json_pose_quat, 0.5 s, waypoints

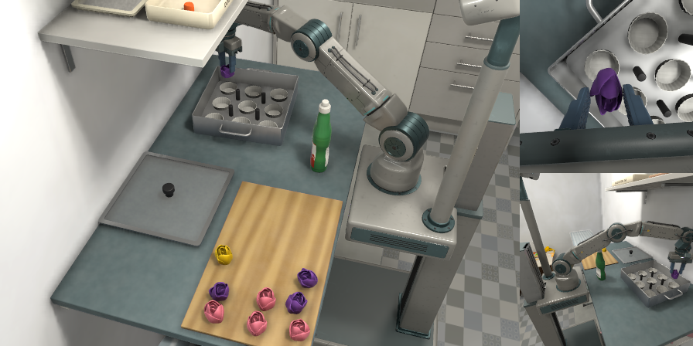R 683 -281 1102, 0 0 -100, -86 51 -1, 40. Base. Camera 157 1192 2118, 19 -68 -70, -96 -26 0
{"arm": {"position": [0.683, -0.281, 1.102], "rotation": [0.001, -0.497, 0.868, -0.002], "gripper": 0.040}, "base": [0.000, 0.000, 0.000]}

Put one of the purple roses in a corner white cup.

{"arm": {"position": [0.685, -0.287, 1.103], "rotation": [0.004, -0.499, 0.866, -0.003]}}
